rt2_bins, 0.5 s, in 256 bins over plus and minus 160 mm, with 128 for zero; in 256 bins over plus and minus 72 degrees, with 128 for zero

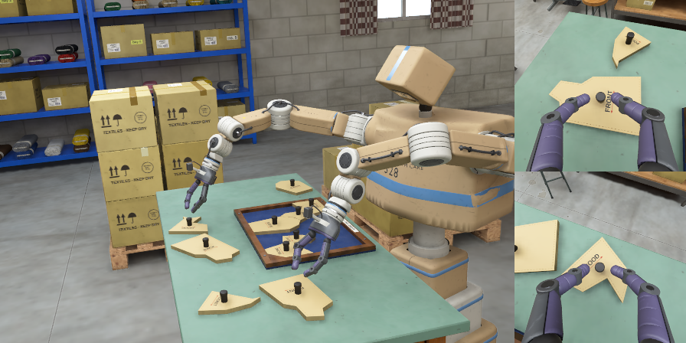R 574 -550 898, 57 -1 -82, -1 -100 0, 31, tips 0 -24 146, 0 24 146. L 567 65 897, 68 0 -73, 0 -100 0, 31, tips 0 24 146, 0 -23 147. Base. Camera 1292 1038 1508, -51 -81 -28, -83 55 -7

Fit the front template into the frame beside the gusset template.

0 128 128 128 128 128 128 192 128 128 128 128 128 128 134 128 105 128 128 128 196 128 126 128 128 130 128 128 128 128
